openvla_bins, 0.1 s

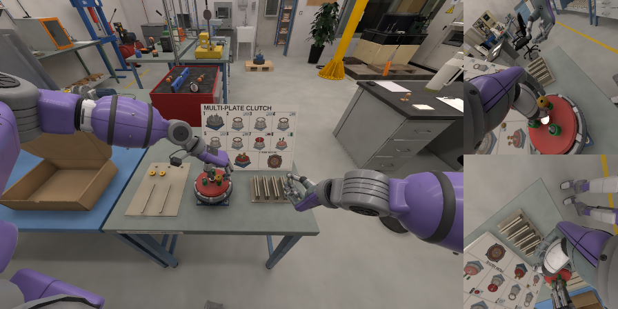R 185 92 501, -38 -38 85, -3 92 39, 14, tips 14 23 124, 24 50 125, 7 52 125, -10 43 56. L -48 82 564, 0 71 70, -100 4 -5, 28, tips 15 -25 124, 24 -69 126, 6 -68 125, -10 -41 66. Base. Head 14 45. Camera 1437, 0 -71 -70

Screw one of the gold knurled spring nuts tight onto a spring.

128 128 128 128 128 128 36 128 128 128 128 128 128 128 128 128 128 128 128 128 128 128 127 117 117 74 128 128 128 128 128 128 128 128 128 128 128 128 128 128 128 128 128
